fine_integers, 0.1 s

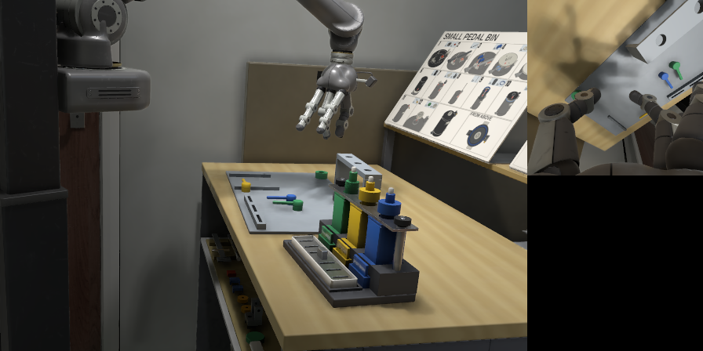R 677 -140 1001, -5 -1 -100, -97 -24 5, 49, tips 0 -37 176, 30 124 157, 0 35 178, -30 122 159. Base. Camera -450 -1146 1234, 64 73 -24, 76 -65 6
67705,-14014,100123,24397,-19133,-450,4925,0,-3717,17597,3034,12420,15723,0,3538,17797,-3034,12250,15900,0,0,0

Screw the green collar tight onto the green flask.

71677,-9439,99409,25575,-17645,-377,4942,0,-3728,17597,3034,12450,15696,0,3552,17791,-3034,12567,15587,-6,0,0
